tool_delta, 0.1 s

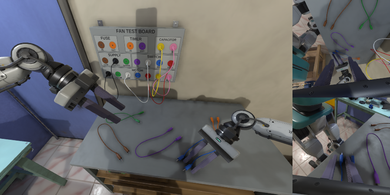R 179 486 155, -63 71 -32, -45 0 89, 31. L -97 281 251, 70 71 -6, 9 0 100, 49. Base. Head 0 40. Camera 503, 0 64 77, 100 0 0

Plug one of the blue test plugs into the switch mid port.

R500500501500500500469 L500500500 B500500500
